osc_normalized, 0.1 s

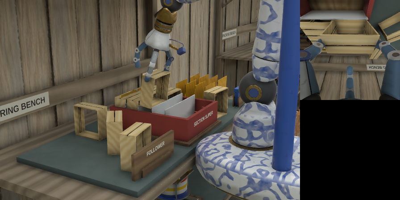R 429 23 1095, 37 -2 -93, 47 86 17, 105, tips 0 -69 146, 57 35 146, -39 22 147. Base. Camera -279 1193 1373, 50 -82 -27, -86 -51 -1

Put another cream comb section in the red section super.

[0.009, -0.008, -0.009, -0.007, 0.019, 0.001, -0.26, 0.000, 0.000, 0.000, 0.000, 0.000, 0.000, 0.000, 0.000, 0.000, 0.000, 0.000, 0.000]
